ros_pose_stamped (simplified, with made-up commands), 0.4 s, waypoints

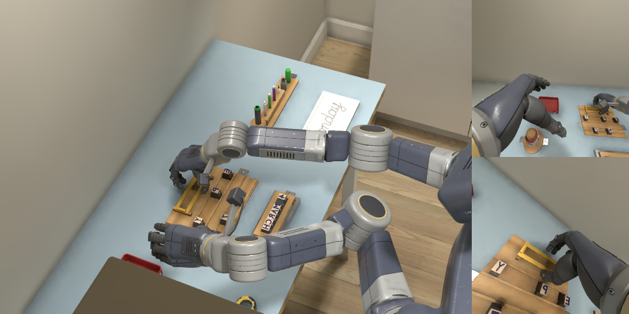R 747 -73 40, 2 0 -100, 99 13 2, 44, tips 15 17 125, 24 76 125, 6 77 125, -10 40 66, -21 39 60. L 559 174 291, 39 -51 -77, -87 -47 -13, 96, tips 15 12 123, 21 -106 124, 4 -106 125, -13 -107 122, -28 -104 102. Camera -46 810 1545, 38 -52 -77, -84 -53 -6
right_pose: {position: {x: 0.7473, y: -0.0727, z: 0.0397}, orientation: {x: 0.658, y: 0.753, z: 0.006, w: 0.005}}
right_gripper: {position: 0.0441}
right_thumb: {thumb_x: 0.0149, thumb_y: 0.0174, thumb_z: 0.1245}
right_index: {index_x: 0.0238, index_y: 0.0762, index_z: 0.1254}
right_middle: {middle_x: 0.0063, middle_y: 0.0767, middle_z: 0.1253}
right_ring: {ring_x: -0.0097, ring_y: 0.0399, ring_z: 0.0662}
right_little: {little_x: -0.0212, little_y: 0.0386, little_z: 0.0596}
left_pose: {position: {x: 0.5589, y: 0.1741, z: 0.2908}, orientation: {x: 0.797, y: -0.499, z: 0.318, w: 0.120}}
left_gripper: {position: 0.0960}
left_thumb: {thumb_x: 0.0150, thumb_y: 0.0120, thumb_z: 0.1231}
left_index: {index_x: 0.0211, index_y: -0.1056, index_z: 0.1242}
left_middle: {middle_x: 0.0040, middle_y: -0.1062, middle_z: 0.1253}
left_ring: {ring_x: -0.0126, ring_y: -0.1069, ring_z: 0.1215}
left_little: {little_x: -0.0282, little_y: -0.1044, little_z: 0.1022}

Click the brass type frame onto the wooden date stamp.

right_pose: {position: {x: 0.7468, y: -0.0723, z: 0.0192}, orientation: {x: 0.660, y: 0.751, z: 0.007, w: 0.005}}
right_thumb: {thumb_x: 0.0150, thumb_y: 0.0170, thumb_z: 0.1245}
right_index: {index_x: 0.0238, index_y: 0.0763, index_z: 0.1253}
right_middle: {middle_x: 0.0067, middle_y: 0.0767, middle_z: 0.1253}
right_ring: {ring_x: -0.0105, ring_y: 0.0401, ring_z: 0.0657}
right_little: {little_x: -0.0210, little_y: 0.0386, little_z: 0.0595}
left_pose: {position: {x: 0.5591, y: 0.1743, z: 0.2907}, orientation: {x: 0.797, y: -0.499, z: 0.318, w: 0.119}}
